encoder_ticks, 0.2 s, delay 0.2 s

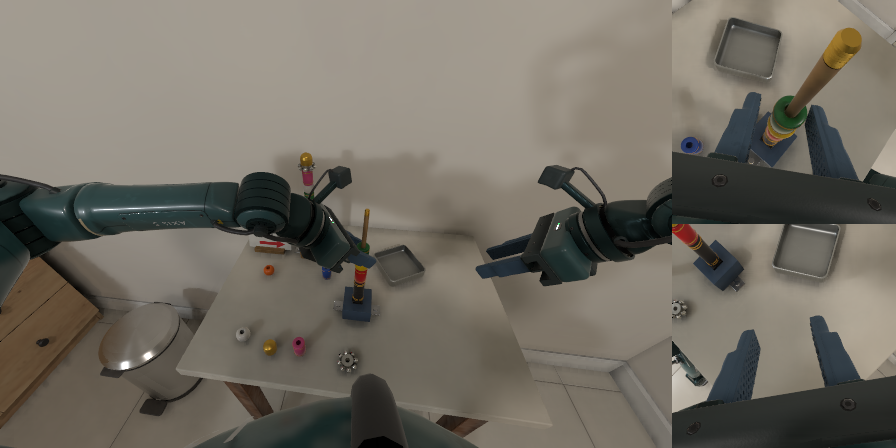R joints 58 74 -51 127 -89 66 -6, 417 -211 197, 34 48 -81, 82 -57 0, 43. L joints 84 42 -87 124 -114 51 29, 428 2 181, 35 -61 -71, -87 -50 0, 39. Torso joints 313. Base. Camera 114 10 510, 76 9 -65, 12 -99 0
2705,2890,1473,3494,1038,2795,1985,43,2999,2528,1059,3461,745,2626,2373,39,313,0,0,2048

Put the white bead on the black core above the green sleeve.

2705,2890,1473,3494,1038,2795,1985,43,3000,2610,1069,3522,777,2625,2342,39,313,0,0,2048
